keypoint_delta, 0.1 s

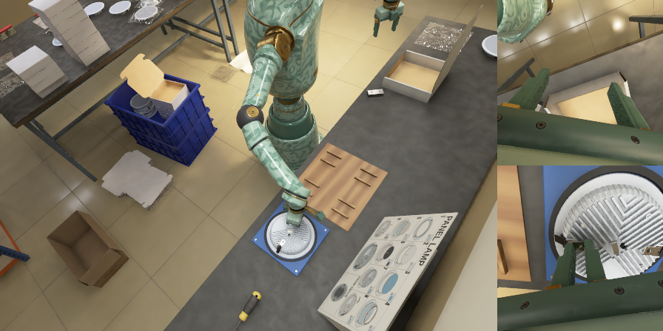R 11 1027 415, -1 100 -1, -35 -1 -94, 14. L 503 901 1283, 1 100 0, 97 -1 26, 80. Base. Camera 1087, -14 83 54, 99 17 0

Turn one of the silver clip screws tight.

R499501500502499508499499490 L500500500 B500500500
